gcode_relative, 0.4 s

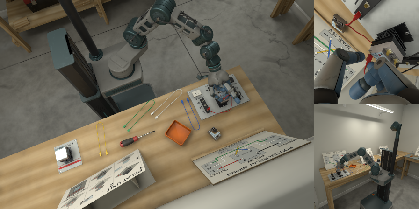R 498 -419 967, 7 -69 -72, 99 11 0, 14, tips 0 -18 158, -24 0 99, 0 15 160, -126 0 136. Base. Camera 77 -739 1996, 8 38 -92, 93 -37 -7

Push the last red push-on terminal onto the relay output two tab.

G91 G1 X1.7 Y-0.2 Z0.2 A0.0 B0.0 C0.0 S13.2
